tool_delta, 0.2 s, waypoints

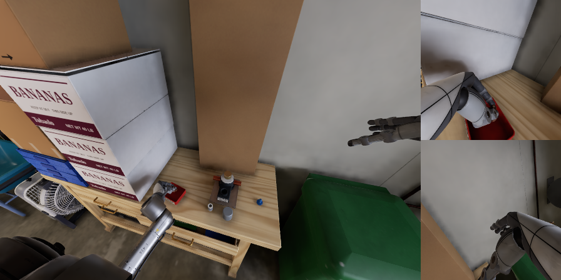R 409 226 318, -39 60 70, 86 -4 51, 104, tips 9 -10 133, 25 112 135, 7 113 135, -11 113 131. L -213 725 490, 47 71 53, 75 0 -66, 1, tips 16 -37 134, 17 -60 135, 7 -49 68, -11 -47 60. Camera 789, 0 62 78, 100 0 0

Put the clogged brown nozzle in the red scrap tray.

R500500500500500500500 L485500514499501499499t504467485i507533482m500500500r500500500
